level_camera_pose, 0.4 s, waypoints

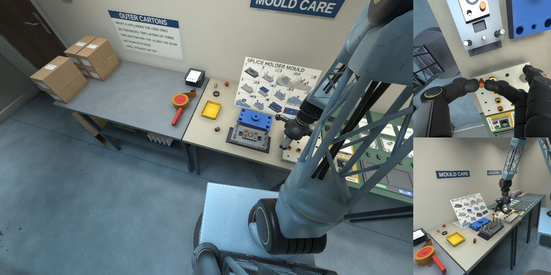R 397 700 399, 2 100 3, 60 -4 80, 8, tips 0 -18 157, 30 95 176, 0 14 160, -30 94 176. Base. Camera 789, 0 86 52, 100 0 0
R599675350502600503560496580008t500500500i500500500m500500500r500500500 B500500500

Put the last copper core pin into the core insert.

R577677360503600502584496553000t500505498m500493496
